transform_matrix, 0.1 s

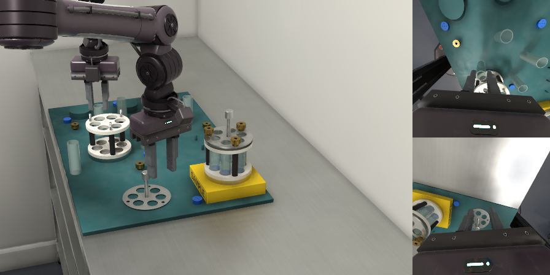R 450 -334 132, -1 0 -100, -94 -34 1, 35. L 399 75 105, 0 0 -100, 93 -36 0, 25. Base. Camera 173 -1420 748, 29 85 -44, 95 -32 0
right matrix: 0.341 -0.940 -0.007 0.450 -0.940 -0.341 0.001 -0.334 -0.004 0.006 -1.000 0.132; gripper: 0.035
left matrix: 0.357 0.934 -0.001 0.399 0.934 -0.357 -0.003 0.075 -0.003 0.000 -1.000 0.105; gripper: 0.025
base: 0.000 0.000 0.000

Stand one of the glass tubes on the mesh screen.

right matrix: 0.342 -0.940 -0.007 0.450 -0.940 -0.342 0.001 -0.334 -0.003 0.006 -1.000 0.132
left matrix: 0.353 0.936 0.000 0.399 0.936 -0.353 -0.003 0.074 -0.003 0.001 -1.000 0.130; gripper: 0.016
